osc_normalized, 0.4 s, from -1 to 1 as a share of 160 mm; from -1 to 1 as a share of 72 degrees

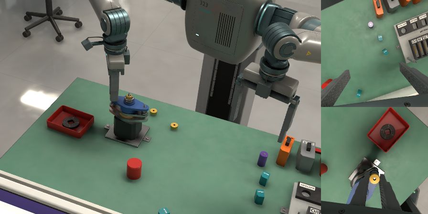R 591 -104 147, 0 0 -100, -73 -68 1, 25. L 582 372 265, 0 0 -100, 0 100 0, 128. Camera 1545 633 1051, -68 -40 -62, -56 83 8

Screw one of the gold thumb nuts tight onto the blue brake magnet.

[0.003, -0.001, -0.002, -0.003, 0.003, -0.024, 1.00, 0.000, 0.000, 0.000, 0.000, 0.000, 0.000, -1.00]
